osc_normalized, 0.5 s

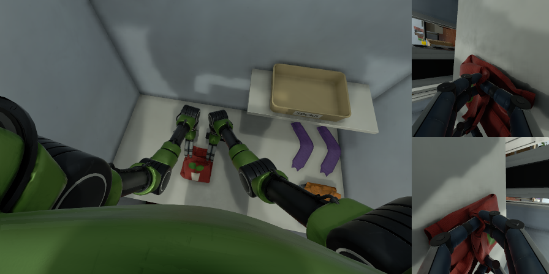R 362 41 51, -79 5 -62, -62 4 79, 0, tips 0 -7 143, 12 5 146, -12 4 146. L 363 155 51, -78 -5 -62, 61 11 -78, 0, tips 0 8 144, 12 -5 147, -12 -4 147. Base. Camera 91 12 967, 39 7 -92, 19 -98 0

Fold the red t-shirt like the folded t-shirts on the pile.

[0.081, 0.001, -0.028, -0.007, 0.085, -0.002, 1.00, 0.000, 0.000, 0.000, 0.000, 0.000, 0.000, 0.000, 0.000, 0.000, 0.078, 0.001, -0.023, -0.002, 0.089, 0.000, 1.00, 0.000, 0.000, 0.000, 0.000, 0.000, 0.000, 0.000, 0.000, 0.000, 0.000, 0.000, 0.000]
